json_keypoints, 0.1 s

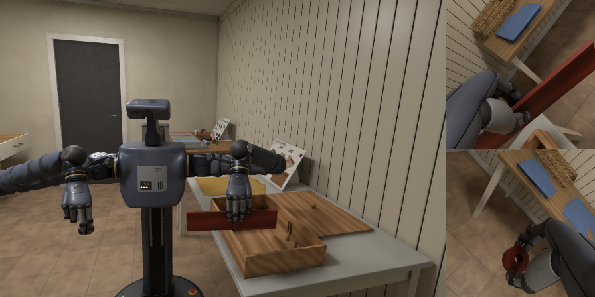R 463 -165 192, 0 0 -100, 94 35 0, 38, tips 16 20 124, 23 73 125, 6 72 125, -10 43 56, -22 42 51. L 499 281 221, 0 0 -100, -97 25 0, 2, tips 15 -38 124, 21 -56 126, 5 -54 125, -12 -52 121, -28 -50 109. Base. Camera 1255 112 605, -96 17 -21, 16 99 4
{"right": {"points": [462.8, -165.3, 311.9, 435.8, -175.0, 191.9, 489.9, -155.0, 191.9], "thumb": [16.4, 20.0, 124.3], "index": [23.4, 73.0, 125.3], "middle": [6.2, 72.3, 124.8], "ring": [-9.9, 43.4, 55.6], "little": [-21.9, 42.0, 51.0]}, "left": {"points": [499.4, 280.7, 341.0, 488.6, 283.8, 221.1, 509.6, 278.3, 221.0], "thumb": [15.4, -38.4, 124.1], "index": [21.3, -56.1, 125.6], "middle": [4.6, -54.3, 125.5], "ring": [-12.3, -52.1, 121.2], "little": [-27.5, -50.4, 108.6]}, "base": [0.0, 0.0, 0.000]}

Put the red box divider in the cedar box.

{"right": {"points": [461.2, -165.3, 312.7, 441.5, -172.3, 192.6, 481.3, -157.6, 192.7], "thumb": [17.4, 29.2, 123.3], "index": [22.9, 68.6, 125.2], "middle": [6.1, 67.6, 123.9], "ring": [-10.1, 43.7, 55.5], "little": [-21.4, 41.7, 51.2]}, "left": {"points": [497.8, 280.6, 341.9, 488.1, 283.5, 221.9, 507.5, 278.4, 221.9], "thumb": [16.2, -70.5, 108.1], "index": [19.3, -32.9, 114.4], "middle": [4.4, -46.5, 121.5], "ring": [-11.5, -48.3, 119.6], "little": [-27.4, -50.0, 108.2]}, "base": [29.5, -0.1, -0.006]}
